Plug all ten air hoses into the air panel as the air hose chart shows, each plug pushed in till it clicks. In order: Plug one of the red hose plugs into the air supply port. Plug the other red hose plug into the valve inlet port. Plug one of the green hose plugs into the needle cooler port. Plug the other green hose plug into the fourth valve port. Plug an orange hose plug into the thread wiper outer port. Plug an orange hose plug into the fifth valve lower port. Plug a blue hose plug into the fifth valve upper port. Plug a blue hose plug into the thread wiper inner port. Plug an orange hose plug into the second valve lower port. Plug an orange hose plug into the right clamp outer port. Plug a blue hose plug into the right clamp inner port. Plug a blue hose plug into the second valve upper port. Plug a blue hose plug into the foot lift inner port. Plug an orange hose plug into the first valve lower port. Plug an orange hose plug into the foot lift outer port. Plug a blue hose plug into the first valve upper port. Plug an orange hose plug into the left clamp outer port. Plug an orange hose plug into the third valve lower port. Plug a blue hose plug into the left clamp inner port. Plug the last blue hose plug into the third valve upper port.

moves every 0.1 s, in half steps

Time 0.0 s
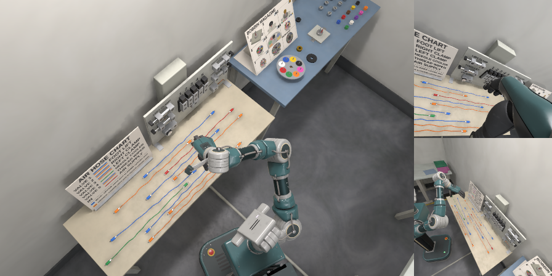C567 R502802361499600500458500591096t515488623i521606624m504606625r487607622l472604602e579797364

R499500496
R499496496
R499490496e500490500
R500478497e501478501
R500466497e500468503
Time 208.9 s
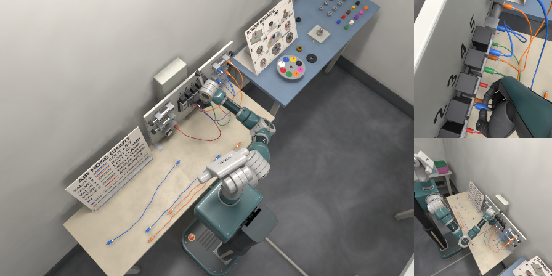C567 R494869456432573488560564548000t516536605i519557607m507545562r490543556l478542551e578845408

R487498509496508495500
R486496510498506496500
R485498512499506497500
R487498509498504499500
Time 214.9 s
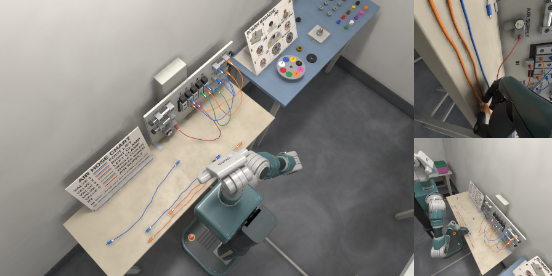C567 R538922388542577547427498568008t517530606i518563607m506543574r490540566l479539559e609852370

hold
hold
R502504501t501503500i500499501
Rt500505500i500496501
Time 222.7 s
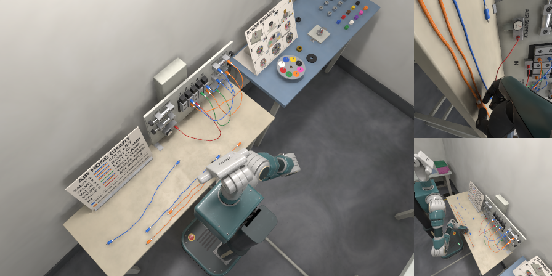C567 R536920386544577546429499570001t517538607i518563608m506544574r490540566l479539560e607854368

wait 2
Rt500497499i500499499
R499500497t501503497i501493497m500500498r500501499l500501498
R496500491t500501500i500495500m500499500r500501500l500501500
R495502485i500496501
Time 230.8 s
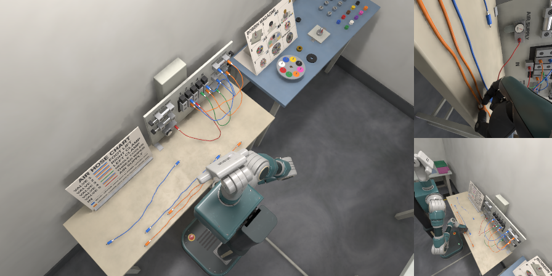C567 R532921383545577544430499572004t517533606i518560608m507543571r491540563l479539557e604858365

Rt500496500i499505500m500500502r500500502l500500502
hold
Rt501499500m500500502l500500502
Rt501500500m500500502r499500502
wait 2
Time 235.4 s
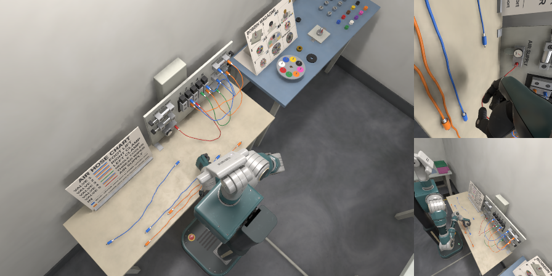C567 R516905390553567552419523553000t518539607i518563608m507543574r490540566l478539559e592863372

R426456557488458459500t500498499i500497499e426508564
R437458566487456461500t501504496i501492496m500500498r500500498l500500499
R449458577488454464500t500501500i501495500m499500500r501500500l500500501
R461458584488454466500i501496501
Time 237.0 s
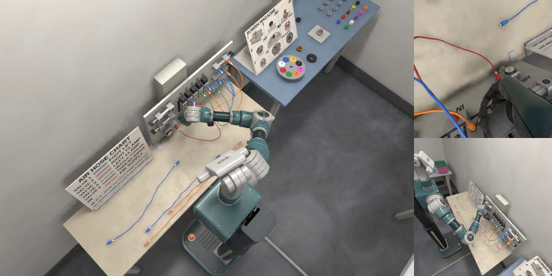C567 R491878449507555583455576454000t517541606i519553608m507543567r490540560l479540555e576837415

R493500503m500501499l500501499
Rm500501500r500502500l500501500
Rm500501501
Rm500500501r500501501
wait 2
R502498497
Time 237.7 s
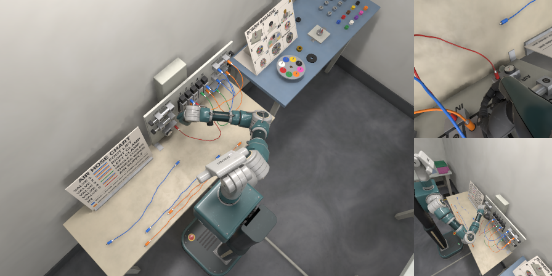C567 R490878449507555583455576454000t517542606i519553608m507544567r490542560l479541554e575837415

hold
hold
R500498496m500500501
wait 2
R495506485501508503500t500500499i500499499r499499501l500500501
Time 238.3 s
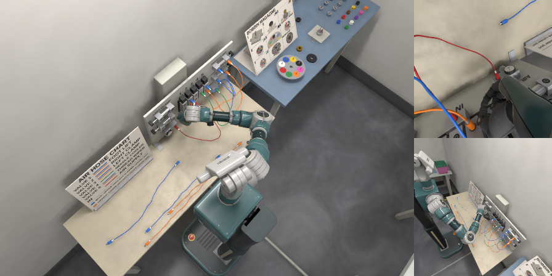C567 R491878449507555583454576454000t517542606i519553608m507544568r490542560l479541554e575837415

R490512470501516506500t500496501i499503500m500500502r500499503l501499502
R483524444504530509500t500491502i499508500m499500505r500498504l500499504
R480534426506542513500t501490501i499510500m499500505l500499504
R483542411505550518500t500492500m500499503r500500502
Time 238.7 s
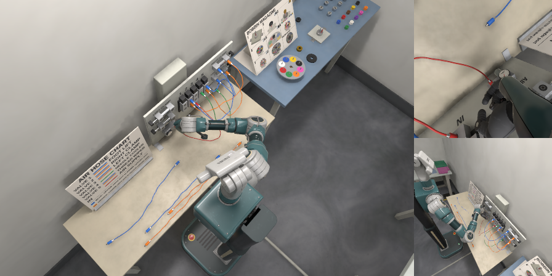C567 R488884437523554581439573468005t518533607i518562607m506544573r490540564l478539559e570844411

R493542406506554520500m500500502r500500502
R511538405509554523500
R528536407510552525500
R544530407511550528500
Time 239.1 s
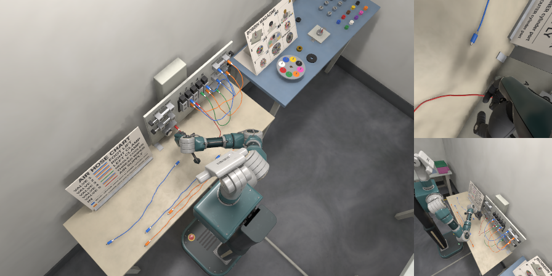C567 R492892418542556572421562498008t517530606i518564608m506544574r490540566l478539559e568856400

R554524411511550531500
R560520413510550532500
R562520414509548534500
R563522415508544536500
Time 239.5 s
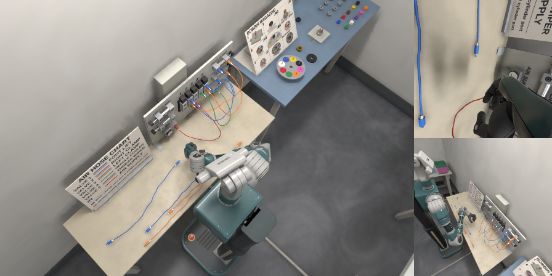C567 R505896400550563559414540530009t517530606i518564608m506544574r490540566l478539559e578863386

R566526419509544539500
R569534425509544539500
R570544435508542540500
R566554447506538539500
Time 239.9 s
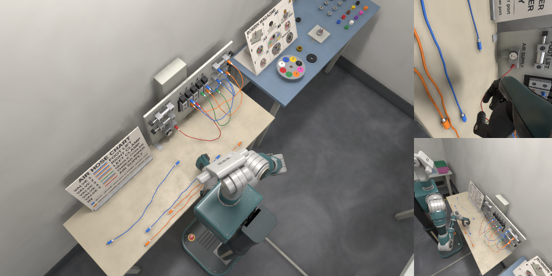C567 R519904385546575547419514557009t517530606i518564608m506544574r490540566l478539559e594862371

R561558460504534535500e568470460
R543548473502526527500e547476475
R527534484502518520500e528484485
R511518493501510510500
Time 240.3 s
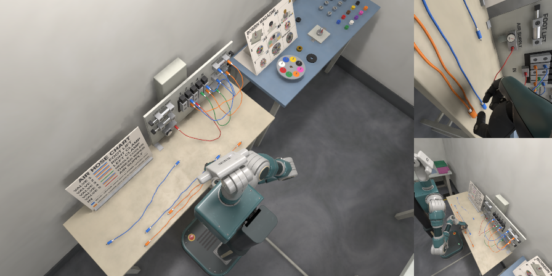C567 R527913380539582541428499570009t517530606i518564608m506544574r490540566l478539559e604858364

R504506498
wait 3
R498500499
R497502501
hold
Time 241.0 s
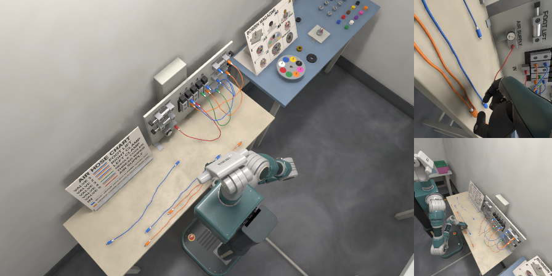C567 R527914380540582541429500570009t517530606i518564608m506544574r490540566l478539559e605857364

hold
hold
R507510507504500498500
R518524513509498494500
R523532519510498492500
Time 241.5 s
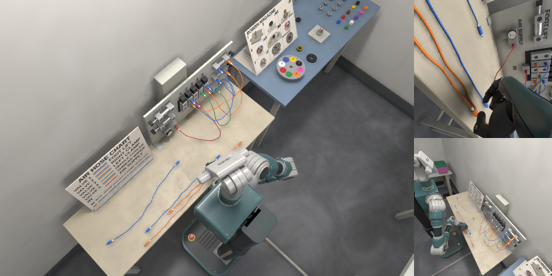C567 R529916382541581543428499570009t517530606i518564608m506544574r490540566l478539559e605857364

R522530518508498491500
R516530512
R507530504
R500520500
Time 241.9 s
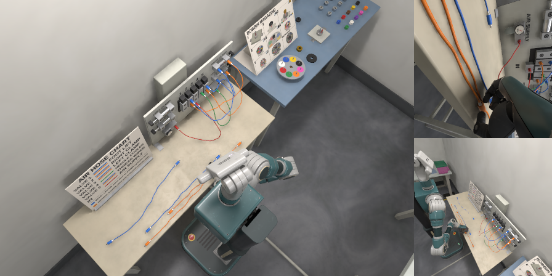C567 R533922385544577546428499569008t517530606i518564607m506544574r490540566l478539559e605857365

hold
Ri500500502
hold
hold
R501504498t500503500i500499502
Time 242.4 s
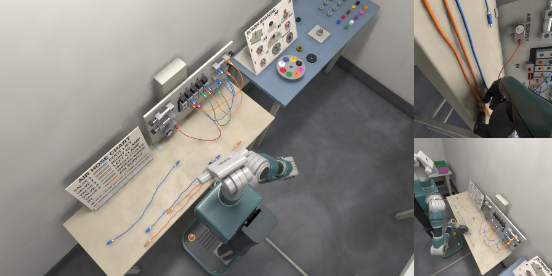C567 R532922385543577547428498569008t517530606i518563607m506544574r490540566l478539559e605857365

Rt500505500i500496501
hold
R503506499i500496501
Rt500502500i500501500
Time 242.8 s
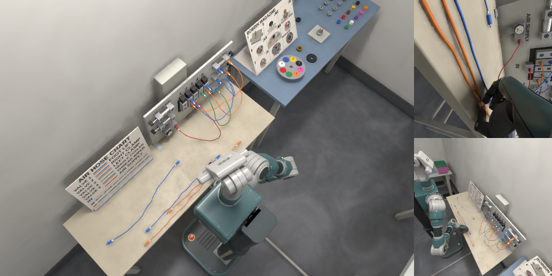C567 R532922385543577546428499569003t517535606i518561607m506544574r490540566l478539559e605857365

hold
Rt500499499i500498500
R502504497t501505496i501492497m500500497r500501498l501500498
R502498497t502510494i503487495r500500497
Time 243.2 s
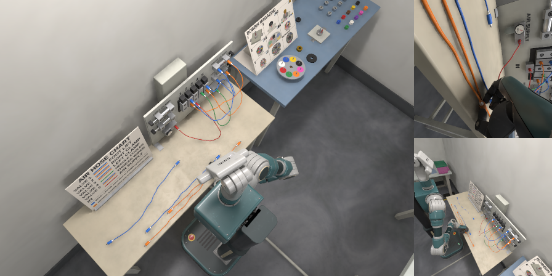C567 R532922385543577546428499569002t517536605i518561606m506544574r490540565l479539559e605857365

R500494496t502511494i503486494m500500497l501500497
R499490494t501511494m500500497r500500497
R498488496t501512493i500487493m500500497r500500497l501500498
Ri499487492m500500497l500500498
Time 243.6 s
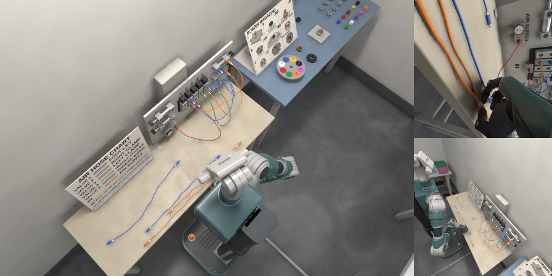C567 R533921385543577546428499569000t517536605i521559608m506544569r491540562l479539556e606856365

R498496499t501511494i499488493m500500497r500500497l500500498
Rm500500497l500500498
Rm500500497r500501497l500501498
Rt502512493m500500497l500501498
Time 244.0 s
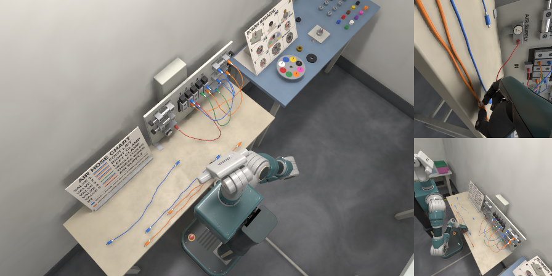C567 R533920385544577546428499569001t517536606i518559607m506544566r491540559l479540553e606856365

R503500495
R508502491t502513493i503487493m500501498r499501499l500501499
R510506488l500501499
R509508489t502513492m500501499r499501499
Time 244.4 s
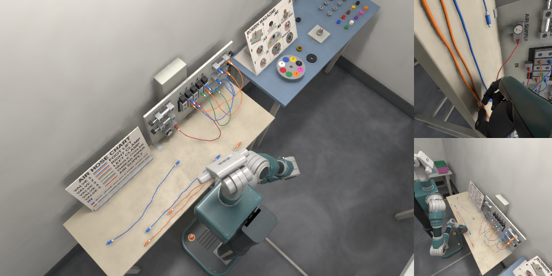C567 R534921383543577546428499569001t518536606i520558608m506545563r490541557l478541552e607856364

R504506493t502515492i502486492r500501499l500501499
hold
hold
hold
